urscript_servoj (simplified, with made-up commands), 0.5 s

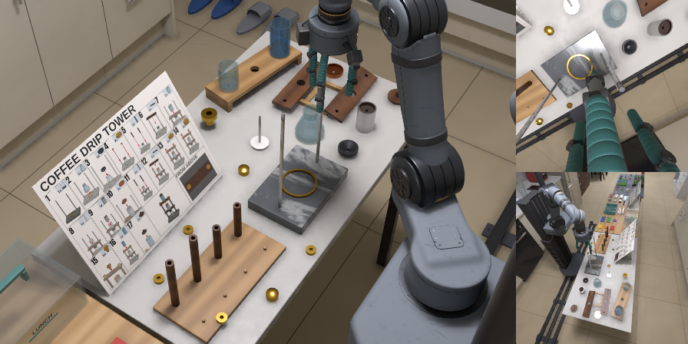R joints 48 -18 17 95 -23 81 -65, 462 -290 301, -1 0 -100, 20 -98 -1, 80. Torso joints 770. Base. Camera -71 779 1369, 37 -56 -74, -83 -56 0
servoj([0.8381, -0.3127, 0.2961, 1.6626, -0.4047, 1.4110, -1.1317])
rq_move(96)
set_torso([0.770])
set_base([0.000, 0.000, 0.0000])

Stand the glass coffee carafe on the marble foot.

servoj([0.8154, -0.2476, 0.7189, 1.1562, -0.4317, 1.4998, -1.5318])
rq_move(116)
